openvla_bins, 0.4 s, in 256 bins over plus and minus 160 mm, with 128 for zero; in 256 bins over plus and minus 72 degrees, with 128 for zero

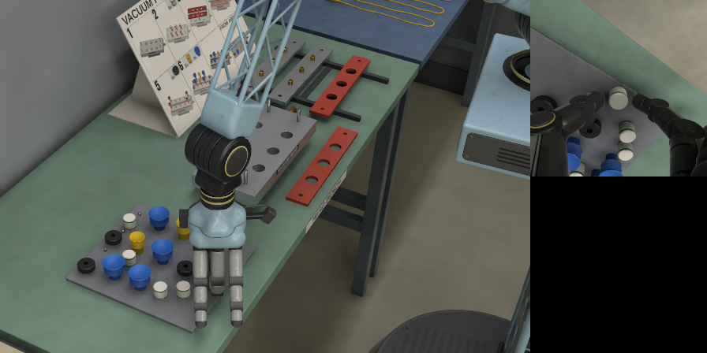R -89 181 1562, -5 80 59, 8 60 -80, 34, tips 0 -30 176, 30 125 157, 0 27 178, -30 122 159. Base. Camera 1144, 5 -78 -62

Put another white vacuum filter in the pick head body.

128 128 128 128 128 128 12 128 135 128 128 128 128 128 121 128 128 128 128 128 128 128
